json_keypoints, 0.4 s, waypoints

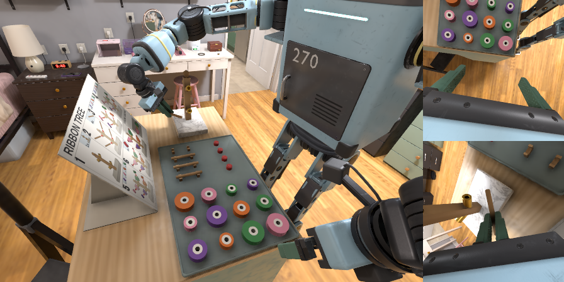R 440 -340 97, -54 4 -84, 71 55 -43, 9. L 395 317 192, -9 -36 -93, -97 26 -1, 110. Base. Camera 637 368 530, -39 -68 -62, -88 47 4
{"right": {"points": [505.4, -345.3, 198.1, 430.0, -348.1, 103.7, 450.4, -332.2, 91.3]}, "left": {"points": [405.8, 359.9, 303.1, 332.0, 333.3, 191.4, 457.6, 299.8, 192.1]}, "base": [0.0, 0.0, 0.000]}

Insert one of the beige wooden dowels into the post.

{"right": {"points": [494.8, -412.3, 219.2, 414.7, -403.5, 129.7, 430.6, -400.4, 118.0]}, "left": {"points": [405.7, 359.8, 302.7, 331.8, 333.1, 191.1, 457.4, 299.7, 191.6]}}
